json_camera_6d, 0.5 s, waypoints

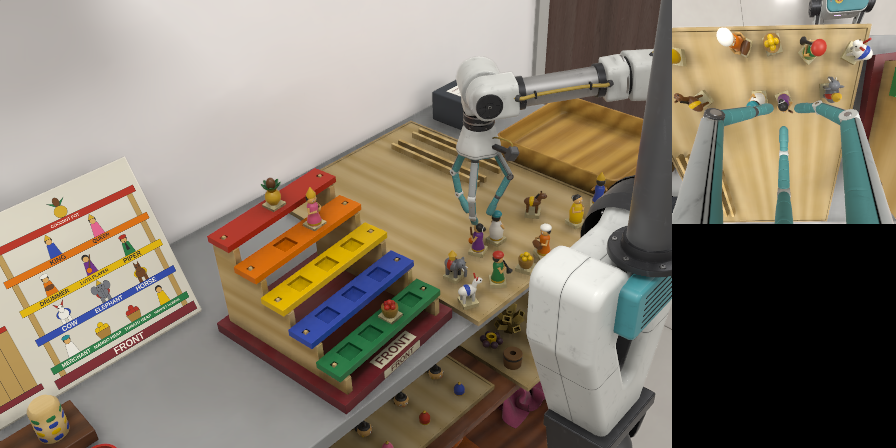R 290 -23 1583, 9 81 57, -98 18 -10, 37, tips 0 -25 200, 22 13 200, -22 12 200. Base. Camera 1028, -9 -81 -57
{"arm": {"position": [0.290, -0.023, 1.583], "rotation": [0.185, 0.552, -0.813, -0.978, 0.180, -0.101], "gripper": 0.037, "thumb": [0.000, -0.025, 0.200], "index": [0.022, 0.013, 0.200], "middle": [-0.022, 0.012, 0.200]}, "base": [0.000, 0.000, 0.000]}

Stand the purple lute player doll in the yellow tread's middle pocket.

{"arm": {"position": [0.296, 0.006, 1.602], "rotation": [0.183, 0.555, -0.812, -0.979, 0.180, -0.098], "gripper": 0.037, "thumb": [0.000, -0.025, 0.199], "index": [0.022, 0.013, 0.200], "middle": [-0.022, 0.012, 0.200]}, "base": [0.000, 0.000, 0.000]}
